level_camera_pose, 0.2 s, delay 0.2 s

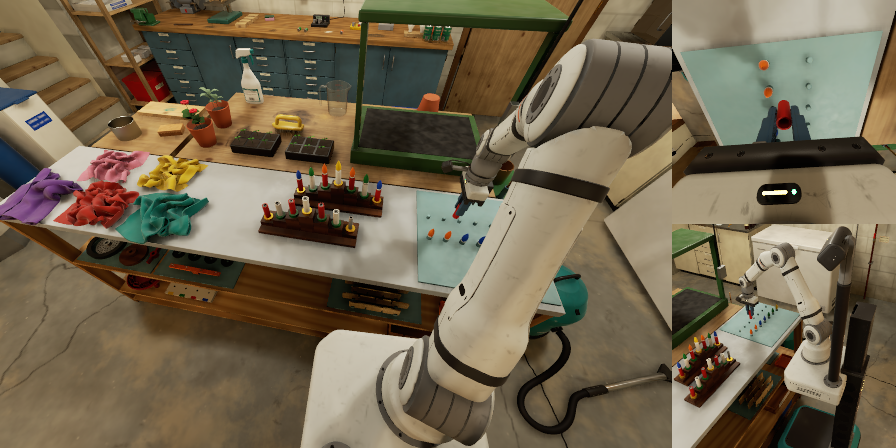R 382 574 512, 0 100 0, 19 0 98, 19. Base. Camera 707, 0 79 62, 100 0 0
R595643378500600500519500598019 B500500500

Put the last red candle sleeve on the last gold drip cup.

R570639378500600500519500598000
